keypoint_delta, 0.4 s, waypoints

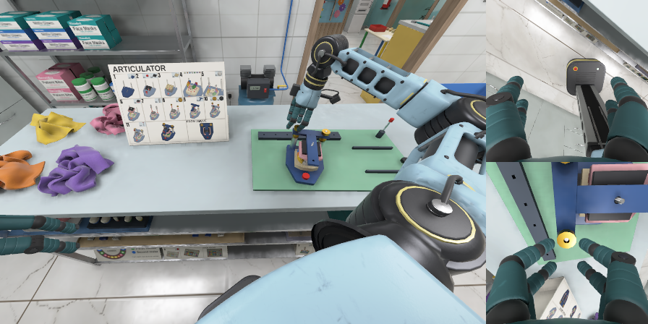R 178 365 488, -16 99 2, -20 -1 -98, 31, tips 19 -23 131, 19 24 131, -19 23 131, -19 -23 131. L -345 298 53, 0 100 0, 84 0 55, 112, tips 19 66 131, 19 -66 131, -19 -66 131, -19 66 131. Base. Head -33 50. Camera 512, 0 76 65, 100 0 0

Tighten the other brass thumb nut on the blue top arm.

R479499504536504489538504498t500499500i500500500m500501500r500500500 L499501501500499499500499499 B500500500
